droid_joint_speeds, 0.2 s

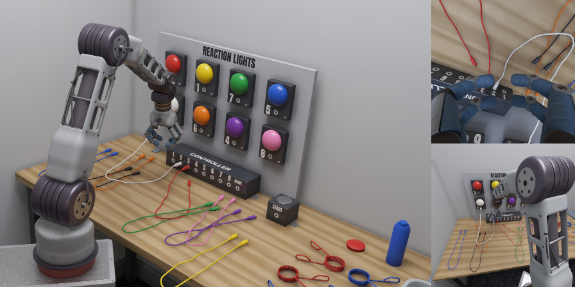R joints 37 21 103 2 46 -101, 768 -332 155, 15 -8 -99, 45 89 0, 22, tips 18 -19 131, 18 19 131, -18 19 130, -18 -19 131. Torso joints 301. Base. Camera -925 -73 893, 89 -24 -39, -23 -97 8

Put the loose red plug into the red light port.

[0.28, 0.07, 0.29, 0.08, -0.15, -0.79, 0.82, 0.000, 0.000, 0.000, 0.000, 0.000, 0.000, 0.000, 0.000, 0.000, 0.000, 0.000, 0.000, 0.000, 0.000, 0.000, 0.00]
